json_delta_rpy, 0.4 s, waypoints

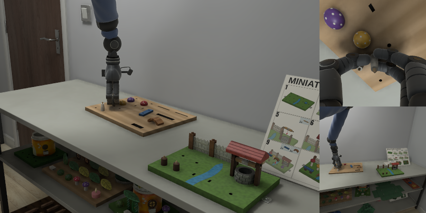R 603 -535 29, 0 -1 -100, -86 -51 0, 4, tips 0 -15 158, 15 10 160, -15 12 160. Base. Camera -589 -1388 475, 85 44 -30, 47 -88 2

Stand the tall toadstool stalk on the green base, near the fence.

{"arm": {"position": {"x": -0.1, "y": -0.8, "z": 20.0}, "rotation": {"roll": 0.0, "pitch": 0.1, "yaw": 0.0}, "grip": 0.00, "thumb": {"thumb_x": 0.0, "thumb_y": 2.5, "thumb_z": -1.4}, "index": {"index_x": 0.0, "index_y": -2.3, "index_z": -1.1}, "middle": {"middle_x": 0.0, "middle_y": -4.1, "middle_z": -1.9}}}
